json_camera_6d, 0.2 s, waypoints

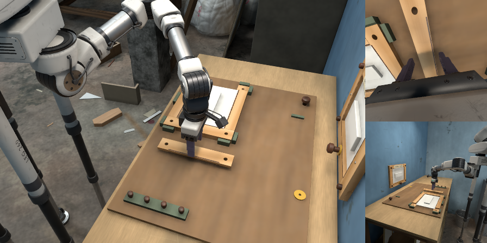R 38 71 943, 2 74 68, -34 64 -69, 63. Base. Camera 1594, -2 -74 -68
{"arm": {"position": [0.038, 0.071, 0.943], "rotation": [0.939, 0.218, -0.265, -0.343, 0.639, -0.688], "gripper": 0.063}, "base": [0.000, 0.000, 0.000]}

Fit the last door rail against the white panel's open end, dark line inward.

{"arm": {"position": [0.039, 0.086, 0.956], "rotation": [0.939, 0.218, -0.265, -0.343, 0.639, -0.688], "gripper": 0.063}, "base": [0.000, 0.000, 0.000]}
